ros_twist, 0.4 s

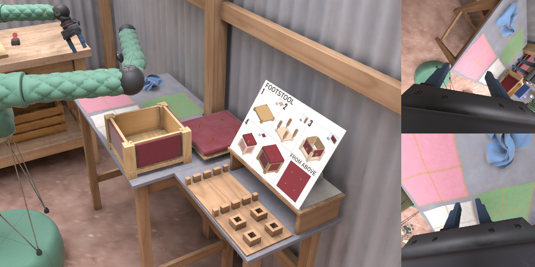R 768 51 156, 0 0 -100, 100 -3 0, 34. L 608 377 205, 21 -46 -86, 42 -75 51, 83. Base. Camera 43 -1941 1103, 42 74 -53, 87 -49 1

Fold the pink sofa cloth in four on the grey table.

right_twist: {linear: {x: -0.031, y: -0.009, z: -0.062}, angular: {x: 0.00, y: 0.00, z: 0.02}}
right_gripper: {position: 0.034}
left_twist: {linear: {x: 0.081, y: -0.085, z: -0.066}, angular: {x: 0.18, y: 0.28, z: 0.60}}
left_gripper: {position: 0.071}
cmd_vel: {linear: {x: 0.000, y: 0.000}, angular: {z: 0.000}}
